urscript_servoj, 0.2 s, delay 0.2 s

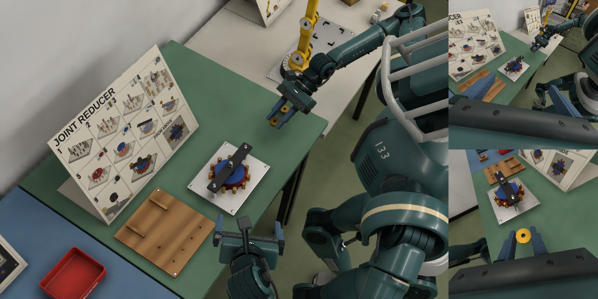R joints -20 76 -6 133 -106 30 -16, 368 -215 82, 48 60 -63, 78 -62 0, 29. L joints 23 61 12 113 -57 93 -42, 368 266 321, 13 -85 -51, -99 -13 -3, 110. Torso joints 379. Base. Camera 340 815 1363, 10 -57 -82, -97 -23 4
servoj([-0.3535, 1.3326, -0.1099, 2.3153, -1.8455, 0.5243, -0.2724]) # right
rq_move(188) # right
servoj([0.4040, 1.0594, 0.2107, 1.9809, -0.9896, 1.6195, -0.7310]) # left
rq_move(0) # left
set_torso([0.379])
set_base([0.000, 0.000, 0.0000])

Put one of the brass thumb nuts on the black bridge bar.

servoj([0.0452, 1.0437, -0.3189, 2.3133, -2.0219, 0.8635, -0.1357]) # right
rq_move(255) # right
servoj([0.4031, 1.0590, 0.2107, 1.9796, -0.9899, 1.6198, -0.7324]) # left
